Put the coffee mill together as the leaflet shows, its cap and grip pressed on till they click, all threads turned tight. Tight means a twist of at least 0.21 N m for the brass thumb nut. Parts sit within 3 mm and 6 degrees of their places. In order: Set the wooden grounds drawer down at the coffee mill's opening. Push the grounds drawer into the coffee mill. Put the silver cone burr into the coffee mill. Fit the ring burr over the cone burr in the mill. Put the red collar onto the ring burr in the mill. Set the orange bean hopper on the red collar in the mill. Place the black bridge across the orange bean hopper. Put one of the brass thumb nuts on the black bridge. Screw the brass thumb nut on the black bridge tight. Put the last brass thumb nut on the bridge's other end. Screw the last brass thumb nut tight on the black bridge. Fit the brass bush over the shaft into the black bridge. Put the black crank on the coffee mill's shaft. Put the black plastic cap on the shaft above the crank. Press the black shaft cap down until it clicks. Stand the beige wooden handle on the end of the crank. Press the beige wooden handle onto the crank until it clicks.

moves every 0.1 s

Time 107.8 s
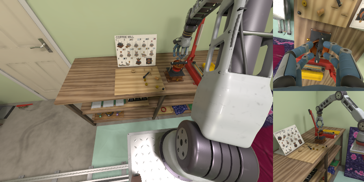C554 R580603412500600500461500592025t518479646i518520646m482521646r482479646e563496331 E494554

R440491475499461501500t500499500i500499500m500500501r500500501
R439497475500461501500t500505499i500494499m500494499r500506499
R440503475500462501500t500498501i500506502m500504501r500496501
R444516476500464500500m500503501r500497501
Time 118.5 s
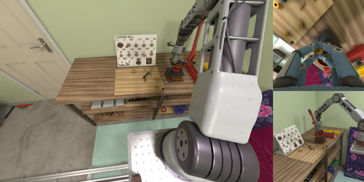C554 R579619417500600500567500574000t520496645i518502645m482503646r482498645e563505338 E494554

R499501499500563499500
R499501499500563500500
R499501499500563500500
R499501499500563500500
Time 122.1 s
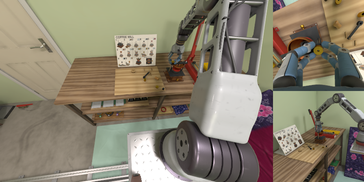C554 R579619417500600500402500520016t518484646i518516647m482516647r482484647e563505338 E494554

R500500500499437501500
R500500500499437501500t500501500i500498500m500498500r500502500
R500500501500437501500t500505500i500495500m500495500r500505500
R500499500500442500500i500495500
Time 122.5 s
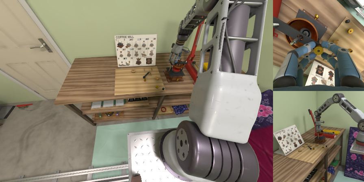C554 R579619417500600500431500428013t518486646i518515647m482514647r482486647e563505339 E494554

R500500500500462500500t500505500i500494500m500495500r500505500
R500500500500489500500t500505500i500494500m500495500r500505500
R500500500500522500500t500499500i500499499m500495500r500505500
R500500500500548500500m500500499r500505500
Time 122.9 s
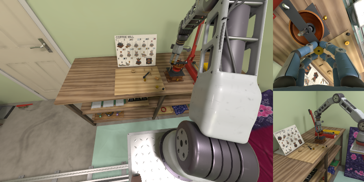C554 R579618417500600500447500415004t518490647i518510647m482510647r482491647e563505339 E494554

R500500500500561499500t500504499i500494498m500495498r500504498
R500500500500563499500t500512496i500485494m500487494r500512494
R500500500500563499500t500517493i500477489m500478489r500519489
R500500501501563499500t500517491i500476487m500477487r500521487
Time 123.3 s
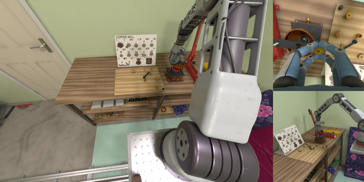C554 R579619416500600500401500486000t519494646i518505645m482507646r482495645e563505339 E494554

R500499501501563499500m500477487r500521488
R501499501501563500500
R501499501500564500500i500481489
R501499501500564500500t499512494m500478488
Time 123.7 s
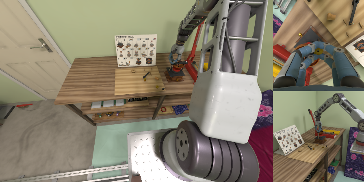C554 R579619417500600500427500569000t519497644i518502644m482503644r482497644e563505339 E494554

R500499501500563499500
R500499500500563499500
R500499500500563499500t499513493
R500499500500563500500
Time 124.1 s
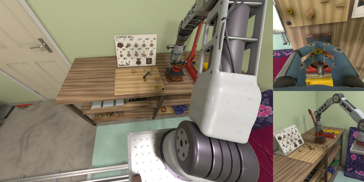C554 R579619417500600500497500600000t520496645i518502644m482503644r482497645e563505339 E494554

R500499500500563499500
R500499500500564499500
R499499500501564499500
R499499500501563499500
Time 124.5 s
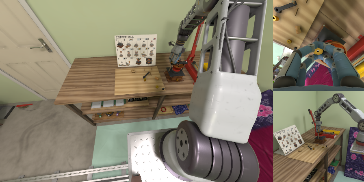C554 R579619417500600500583500555000t520496645i518502644m482503644r482497645e563505339 E494554

R499499501500563499500
R499499501500563500500
R499499501500563499500
R499499501500563499500
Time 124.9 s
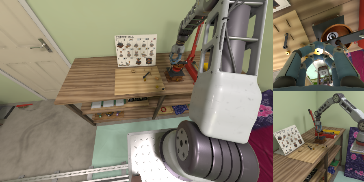C554 R579619416500600500595500469000t520496645i518502644m482503644r482497645e563505339 E494554

R499499501500563499500
R500499501501564499500
R500499502501564499500t499507496i500489494m500488494r500511494
R500499502500559499500t499496499i500503499m500502499r500497499
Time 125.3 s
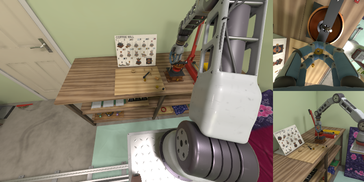C554 R579619416500600500535500406000t520496645i518502644m482503644r482498644e563505339 E494554

R500499502500538500500t499489502i500512502m500512502r500488502
Rt499487503i500514503m500513503r500485503
R500499500500503500500t499488503i500513503m500513503r500485503
Rt500496501i500511502m500510502r500492501
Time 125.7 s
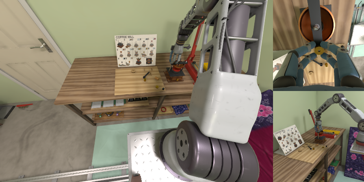C554 R579619417500600500502500400015t518484647i518515646m482515647r482485647e563505339 E494554

Ri500504501m500503500r500499500
R500500500500495500500t500502500i500499500m500499500
R500500500500475500500i500497500
R500500500500452500500m500498500
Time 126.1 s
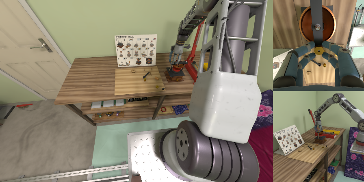C554 R579619417500600500515500401018t518484647i518518647m482518647r482483647e563505339 E494554

R500500500500440501500r500501500
R500500500500437501500t500500499
R500500500500437501500
R500500500500437501500
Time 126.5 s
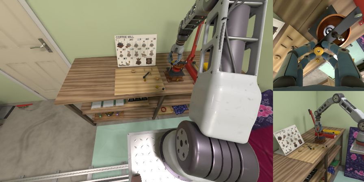C554 R579619417500600500586500448016t518484646i518517647m482517647r482484647e563505339 E494554

R500500500500437501500
R500500500500437500500
R500500500500437500500
R500500500500437501500
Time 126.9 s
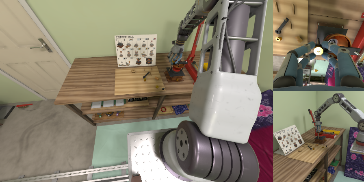C554 R579619417501600500594499534016t518484646i518517647m482517647r482484647e563505339 E494554

R500500500500437501500
R500500500500437501500
R500500500500437500500
R500500500500437500500
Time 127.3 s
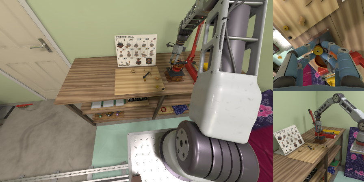C554 R579619417500600500532500595016t518484646i518517647m482517647r482484647e563505339 E494554

R500500500500436501500
R500500500499436501500
R500500500499437500500
R500500500500437500500
